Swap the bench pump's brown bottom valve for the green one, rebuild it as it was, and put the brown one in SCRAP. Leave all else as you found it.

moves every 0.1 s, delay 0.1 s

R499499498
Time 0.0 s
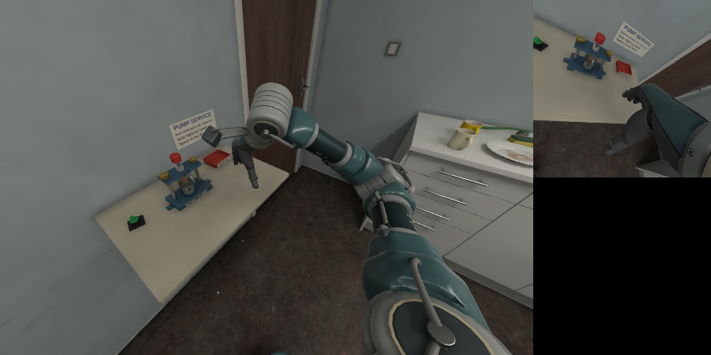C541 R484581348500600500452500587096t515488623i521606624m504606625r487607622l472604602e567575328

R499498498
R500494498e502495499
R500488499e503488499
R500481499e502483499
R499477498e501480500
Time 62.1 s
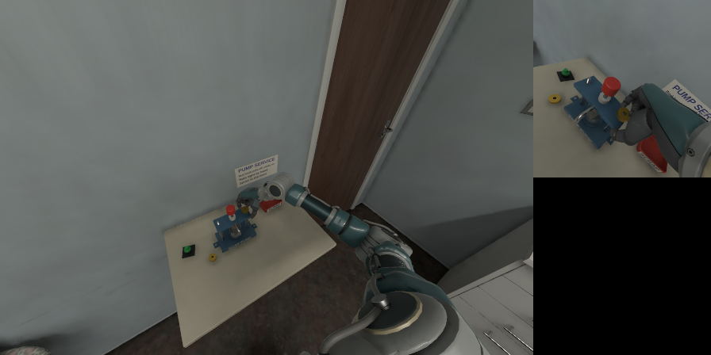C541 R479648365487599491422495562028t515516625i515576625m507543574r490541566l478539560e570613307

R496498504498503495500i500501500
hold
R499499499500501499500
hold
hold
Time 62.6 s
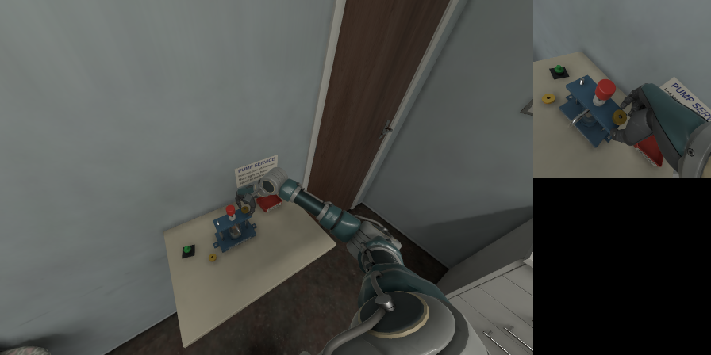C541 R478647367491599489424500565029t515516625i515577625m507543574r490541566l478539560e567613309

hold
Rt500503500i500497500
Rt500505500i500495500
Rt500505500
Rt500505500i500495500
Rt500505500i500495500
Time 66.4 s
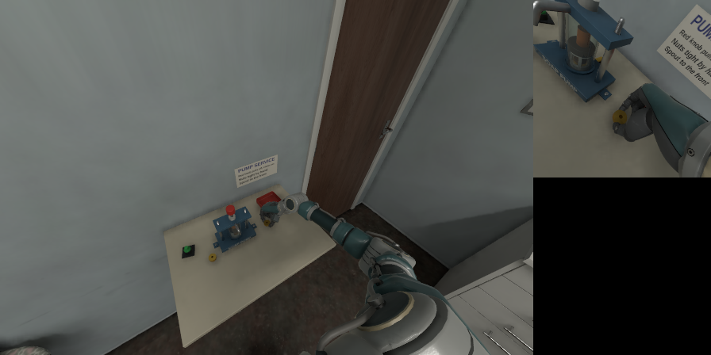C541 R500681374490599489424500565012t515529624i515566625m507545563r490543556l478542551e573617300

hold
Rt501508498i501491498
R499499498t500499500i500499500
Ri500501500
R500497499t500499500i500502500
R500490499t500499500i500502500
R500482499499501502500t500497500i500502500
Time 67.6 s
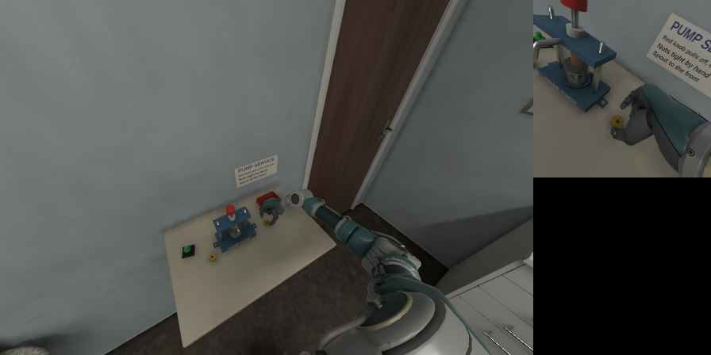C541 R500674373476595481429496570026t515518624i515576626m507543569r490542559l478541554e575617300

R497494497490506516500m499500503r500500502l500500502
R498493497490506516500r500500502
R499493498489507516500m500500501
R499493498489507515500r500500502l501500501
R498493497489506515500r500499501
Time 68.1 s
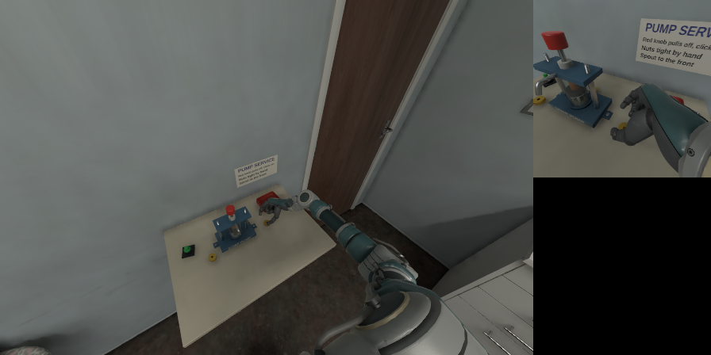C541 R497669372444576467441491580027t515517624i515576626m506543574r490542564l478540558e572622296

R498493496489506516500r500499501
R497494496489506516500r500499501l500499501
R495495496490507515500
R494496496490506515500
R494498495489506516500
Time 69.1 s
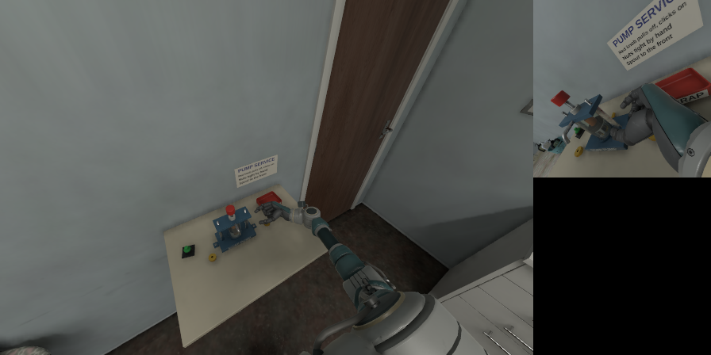C541 R490664369409523465464498593028t515517624i515576626m506543574r490540566l478539560e562632287

R496500497497502504500
hold
R500499499500500500500
hold
hold
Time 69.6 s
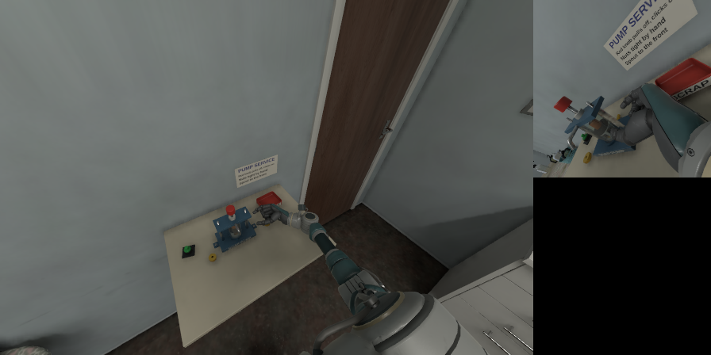C541 R489664369407514467467500594028t515517624i515576626m506543574r490540566l478539560e559634286

hold
Rt500497501i500504501m500500505r500500501
Rt500488501i502514501m499501520r500498512l501499504
Rt500478500i504523500m498522542r498508537l501501526
Rt500475498i505521498m498555545r497539554l497524546
Rt500481497i504516497m499555530r496565543l492559540
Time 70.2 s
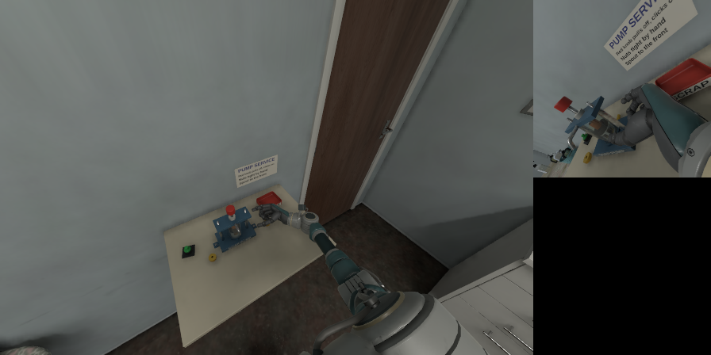C541 R489664369407514467467500594056t515502625i518594627m505551606r490540590l480536575e559634286

Rm500541510r498552520l492563518
Rm500519500r501529501l496541499
Rr501513498l500517494
Rl500506497
R497499497t500510502i500492501m500495500r500497499l500499500
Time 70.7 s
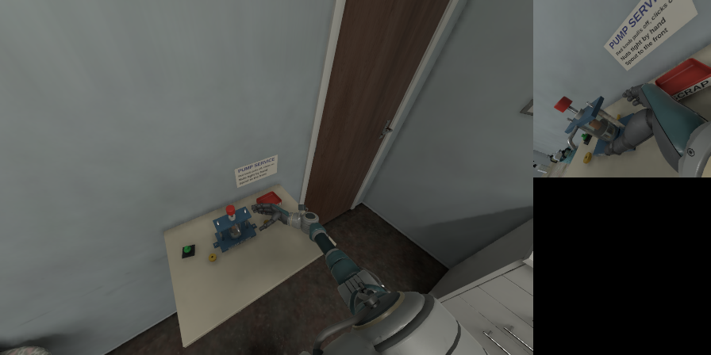C541 R489664369407514467467500594096t515488623i521606624m504605625r487603622l472602603e559634286

R490499495t500512502i500491501m500489500r500490499l500493503
R482499492i500492501m500488500r500489499l500492504
R477498490t500506500i500494500m500495500r500496500
R474498489t500502500i500497500r500496500l501496502
R473499488t500506500i500496500m500499500
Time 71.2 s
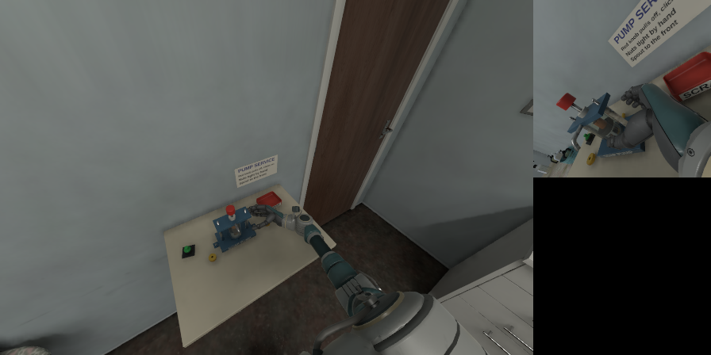C541 R481664366407514467466500594079t515500624i521594625m504594625r487595621l472596607e557635284

R473499488t500502500m500497500l501500500
R474499489t500507500i500496500m500498500l500499500
R475498490t500499500i500499500m500498500
R479499491l500499500
R484499493l500499501
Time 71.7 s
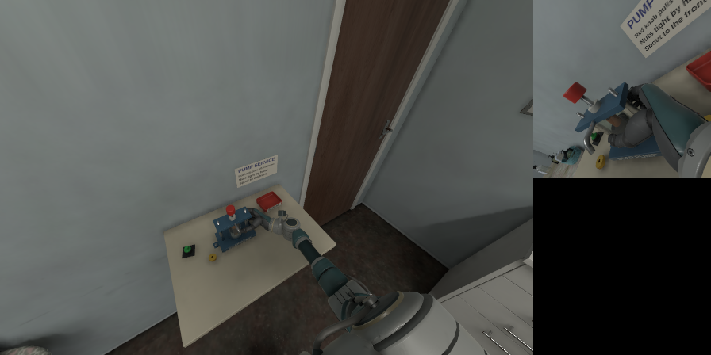C541 R468663361407514467466500594072t515505624i521591625m504592625r487592621l473593608e553638281

R492499495m500499500
hold
Rl500501500
hold
hold
R499500498t500501500i500498500m500499500r500498500l500499500
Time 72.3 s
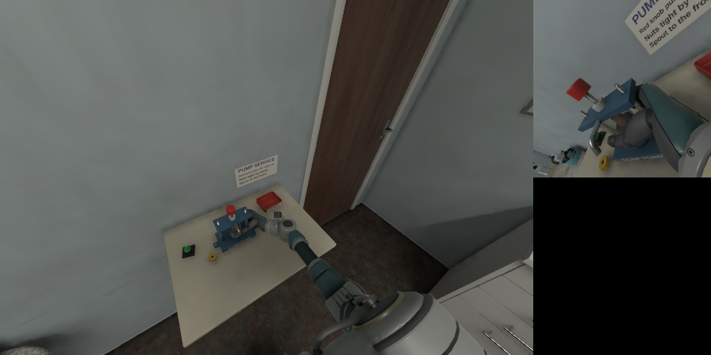C541 R465663360407514467467500594073t515503624i521591625m504591625r487592621l472593608e551638280

R499501498t501502500r500497500l500498501
Rt501508500i500495500m500498500r500497500
Rt500501500i500499500m500499500
Rt500507500i500495500m500497500
Rt500498500i501500500m500498500
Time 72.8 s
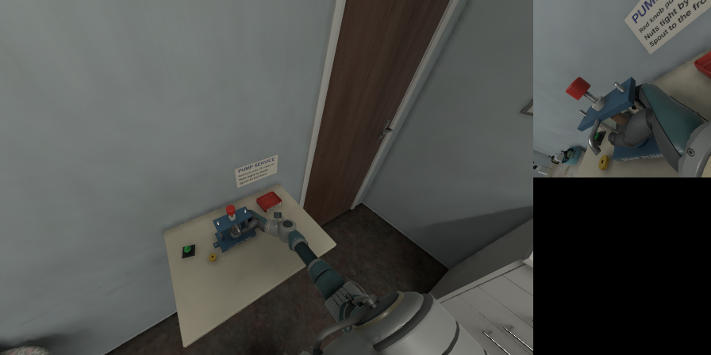C541 R465664360407514467466500594064t515508625i521586625m504589625r487589621l472590609e551639280

Rt500502500i500497500m500497500r500497500l500498500
Rt500504500i500495500m500495500r500495500l500495500
Rt500504500m500495500r500495500
Rt500504500i500495500m500495500r500495500l500495500
Rt500499500i500495500m500495500r500495500l500494500
Ri500495500m500495500r500495500l500494500
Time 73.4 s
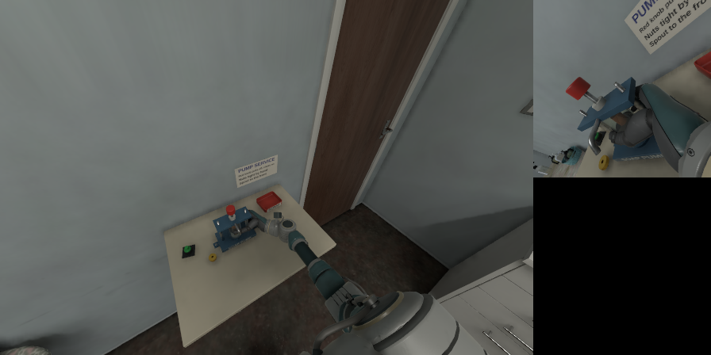C541 R465664360407514467466500594056t515511625i521581625m504583625r488583621l473584609e551639280

Ri500495500m500495500r500495500l500495500
Ri500501500m500495500r500495500l500494500
Rm500495500r500495500l500494500
Rt500501500i500499500m499500500r500495500l500497500
Rt501513499i500493499m500498499r500499500l500499500
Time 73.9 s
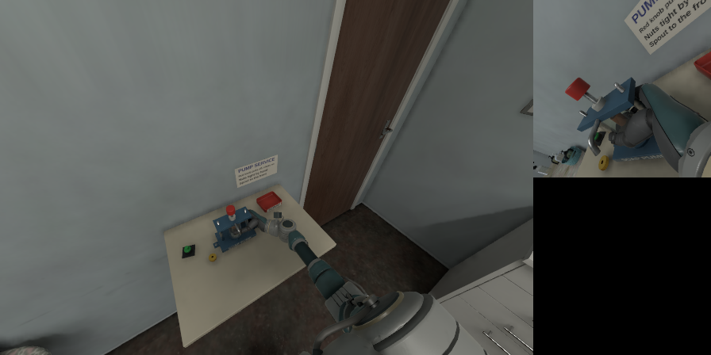C541 R465664360407514467467500594054t515509625i521579625m504577626r487576622l472574609e551639280

Rt501524497i500487499m500495499r500498500
Rt502531494i500485497m501492498r500496499
hold
Rt502531494i499483497m500490498l500497500
hold
Rl500498500
hold
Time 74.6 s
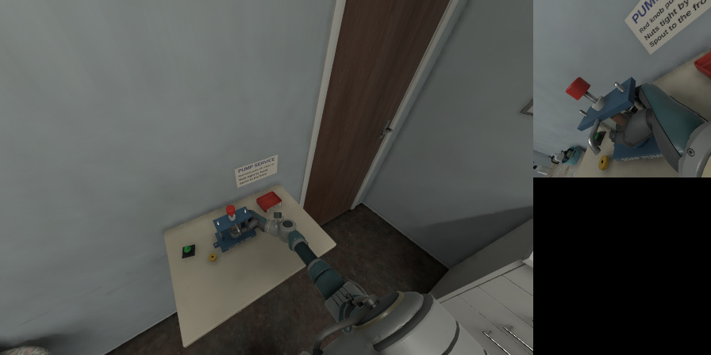C541 R465664360407514467466500594049t515512624i521576625m504576625r487576621l472572609e551639280

hold
R499494499e506498503
R499488499
R500483499
R500482498
R500479498
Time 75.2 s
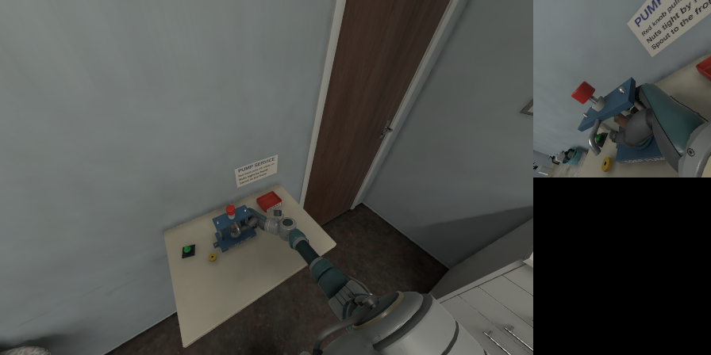C541 R465660360407514467467500594049t515512624i520576625m504576625r487576621l472572609e554638281

R500476498
R500467499
R500458499500500501500
R500453499
R500455498
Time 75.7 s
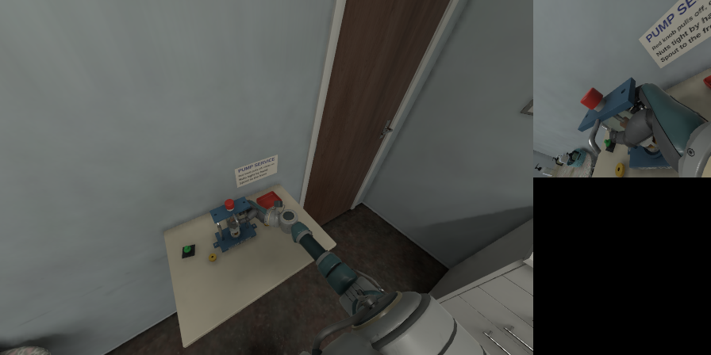C541 R465646360407514467467500594049t514512624i520576625m503576625r487576621l472572609e561635282

R501462498e518486512
R505473496e516488507
R515487491e517493496
R527499487e519497484
R538512485e518501474
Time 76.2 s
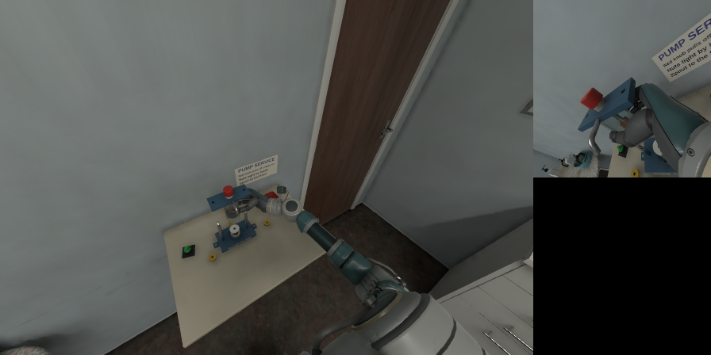C541 R468630358407514467467500594049t514512624i520576626m503576625r487576621l472572609e571628285

R544521486501500500500e514503470
R544531489e507506471
R541537493e500507478
R536542497
R533543500
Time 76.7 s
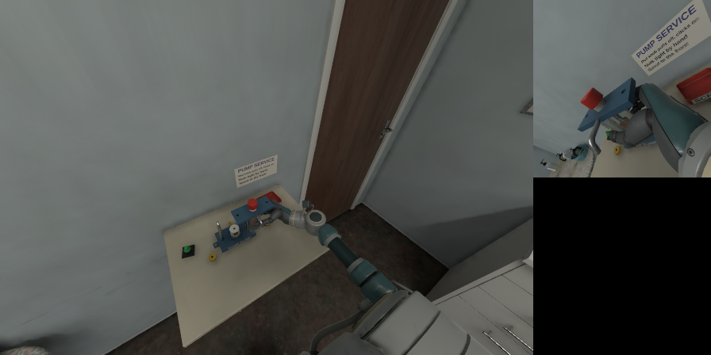C541 R488643353407514467467500594049t514512624i520576626m503576625r487576621l472572609e577630272

R528544500
R524542499500500499500
R514533498
R505523498
R500513498
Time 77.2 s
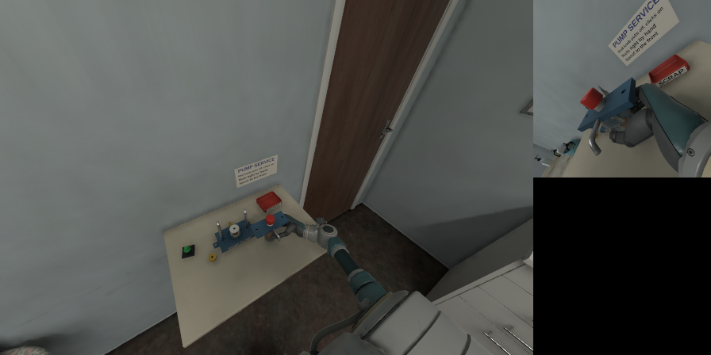C541 R502664353407514467467500594049t514512624i520576626m503576625r487576621l472572609e571634270

R500507499
R500502498
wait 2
Rt501516498i500491499m500495499r500498500
Rt499500500i499500500m500499500r499500500
Rt500499500i500501500m500501500r500501500l500501500
R500500499t500498500i500502500m500502500r500502500l500502500
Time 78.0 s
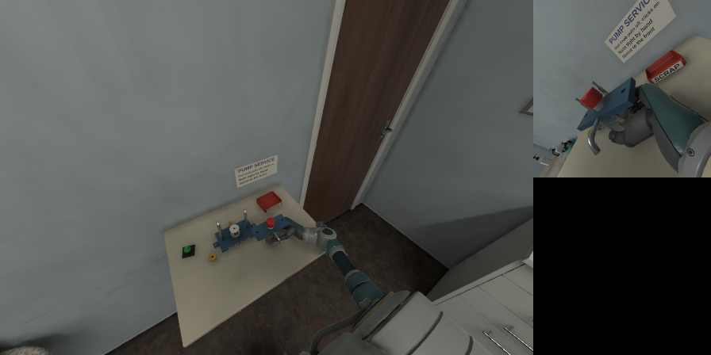C541 R503668353407514467467499594052t515510625i520577626m504577626r487577622l472572609e569635271

Rt500499500i500502500m500502500r500502500l500503500
R502499499t499498500i500502500m500503500r500503500l500504500
R509499502t499494500i500508500m500508500r500509500l500513500
R519499506t500490500i500513500m500513500r500514500l501517499
R531499511501500499500t500492500i500513500m500512500r501513500l501515499e510491515
R539497514502499498500
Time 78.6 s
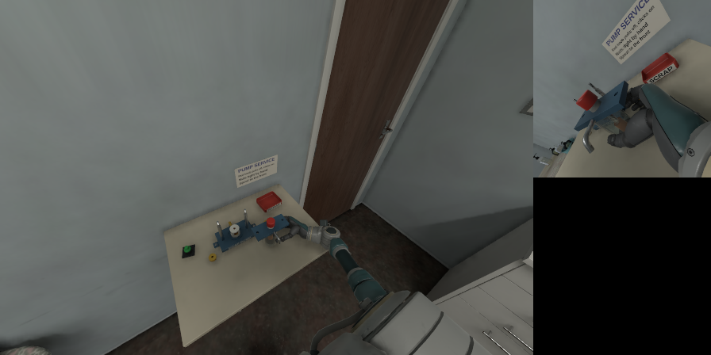C541 R511668356407515467467500594074t515501625i521591626m504590626r487591622l473590608e571633274

R537492517506496495500l500503499
R528486518509494491500l499503499
R515476519511493489500t500501500
R504470519511493488500
R494465517512492488500
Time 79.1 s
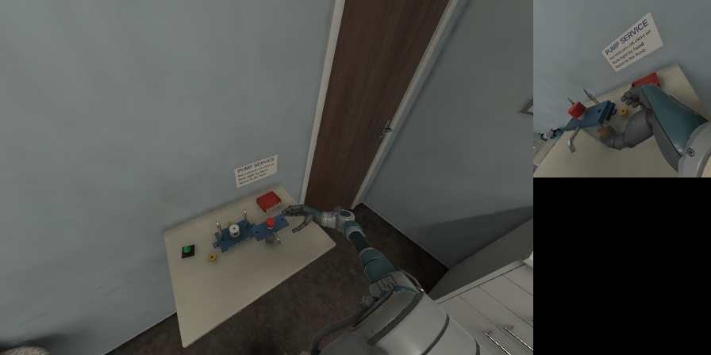C541 R523662365413531462458493591078t515500625i521594626m504593626r488594622l472595607e576626283

R486463515513492488500
R478464512513492488500
R473466509512493487500e507482518
R468469504512493487500e506483517
R466472501513492488500e502485517
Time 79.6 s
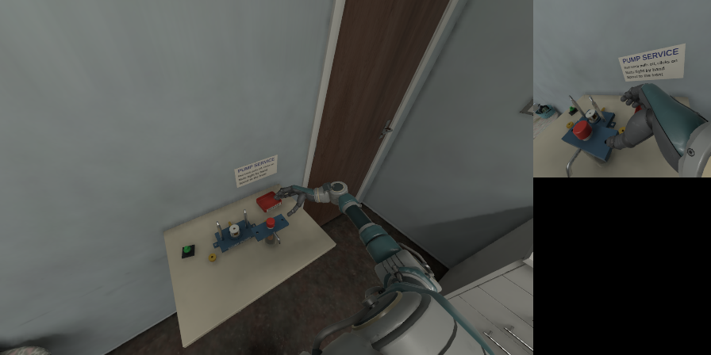C541 R515646372429558461443485581078t515500625i521594626m504593626r488594622l472595607e580618292

R463476497513492488500
R460480495512492488500
R458486491512492488500
R458491489513492488500
R459496486513493488500
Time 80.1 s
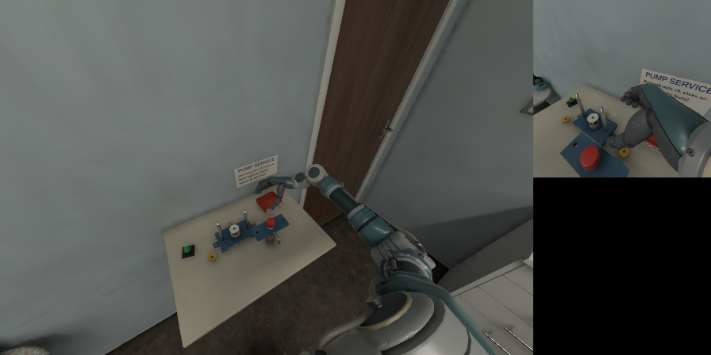C541 R496637371450580467428483568078t515500625i521594626m504593626r488594622l472595607e580611301

R459501484512493488500
R460508483512492488500
R462513483513492488500
R465519484513492488500
R469523484512493488500
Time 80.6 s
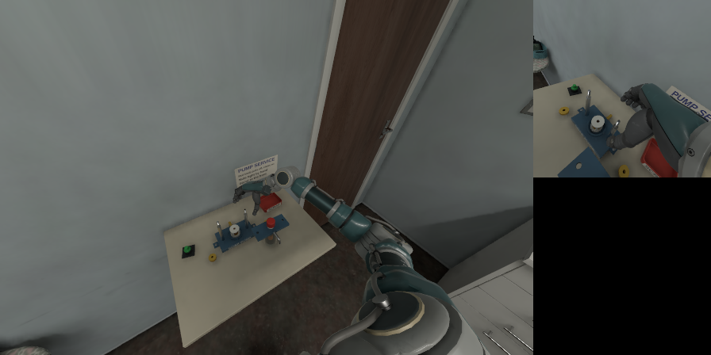C541 R477642364473594481416487553078t515500625i521594626m504593626r488594622l472595607e572611307

R473528485512493488500
R477532486513492488500
R482534490513492488500
R488534492511493489500
R493527495508496492500
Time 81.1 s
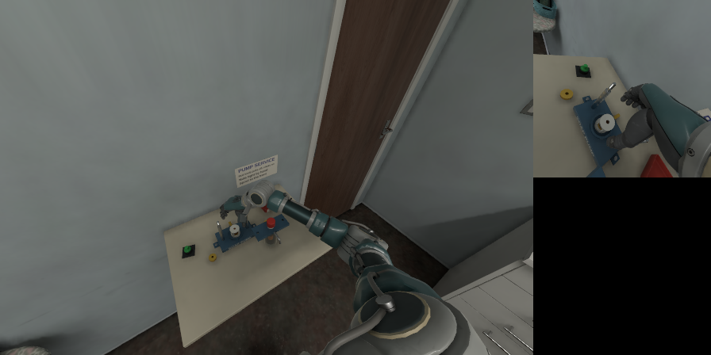C541 R466660360498600502407497537078t515500625i521594626m504593626r488594622l472595607e560617309

R497519497505497495500
R500510498
hold
hold
hold
hold
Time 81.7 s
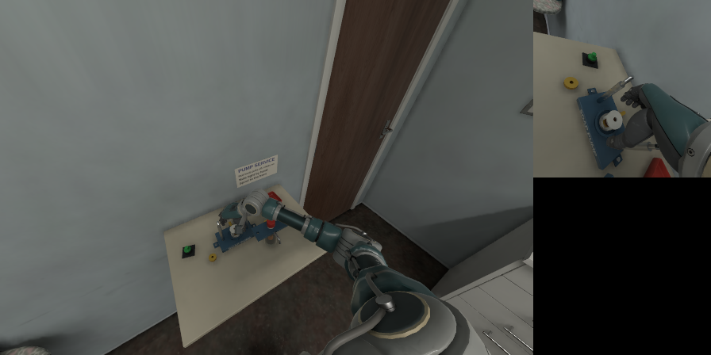C541 R466665359502600506406500535078t515500625i521594626m504593626r488594622l472595607e558619308

R499505499t500505500i500496500m500495500r500495500l501495502
R499511499t500510500i500491500m500489500r500489500l501490502
R500513499t500510500i500490500
R500511499t500503500i500497500m500495500r500495500l500496500
R499506499t500503500i500497500m500498500r500498500l499499500
Rt500503500i500499500m500498500
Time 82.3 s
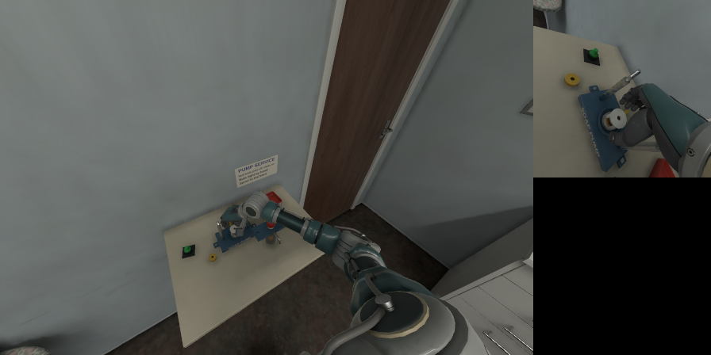C541 R466670359502600506406500535059t515510625i521585626m504583626r488584622l473585609e557620307

Rt500512499i500494499m500496499l500499500
Rt500501500i500498500m500500499
hold
Rm500502500
Rt500504500i501495500m500495501r500495500l500494500
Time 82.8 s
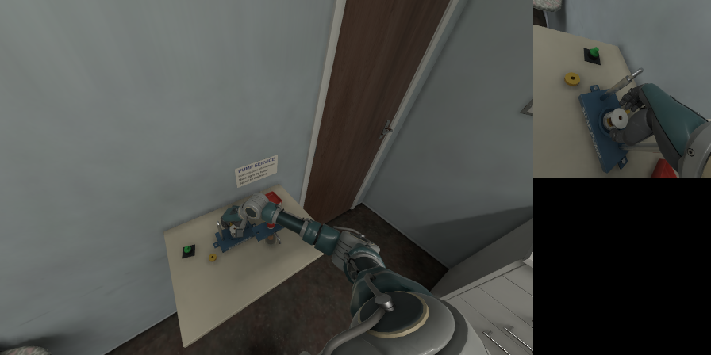C541 R465671359502600506406500535053t515514625i520582626m504582625r488583622l473585609e557620307

Rt500504500i501496500m500495501
Rt500505500i500495500m500495500r500495500l500494500
Rt500504500i500494500m500494500r500495500l500494500
Rt500504500i500494500m500494500r500495500l500494500
Rt500504500i500494500m500495500r500495500l500494500
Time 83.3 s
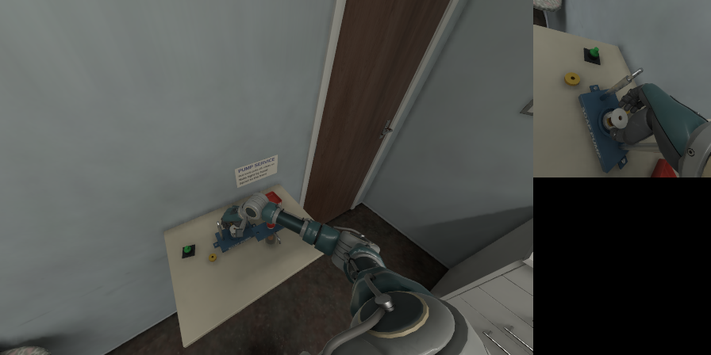C541 R465671359502600506406500535044t515517625i521576626m504576626r488578622l473578609e557620307

Rt500504500i500493500m500494500r500495500l500495500
Rt500500499i500496500m500494500r500495500l500495500
Ri500499500m500494500r500495500l500495500
Rt500502499i500497499m500499499r500494500l500494500
Rt500509499i500495499r500493500
